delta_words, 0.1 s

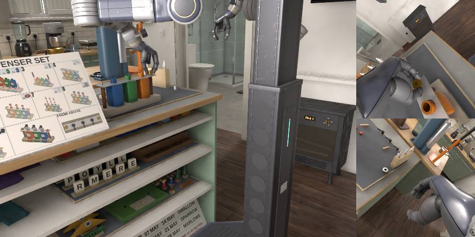R 218 101 1598, 0 100 0, -87 0 49, 34, tips 15 22 124, 24 72 126, 6 71 125, -10 40 66, -21 39 59. L -134 219 1342, -1 100 0, -72 -1 -69, 16, tips 16 -32 124, 23 -62 124, 6 -64 124, -10 -43 56, -22 -42 51. Base. Camera 1247, -1 32 95, 100 3 0

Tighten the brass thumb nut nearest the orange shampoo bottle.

R away 1 tipaway 0 open 1t500500500i500500500m500500500r500500500l500500499 L down 1 away 1 cw 25 tipright 1 close 15t498482494i499508497m500507497r500500500l500500500 B500500500
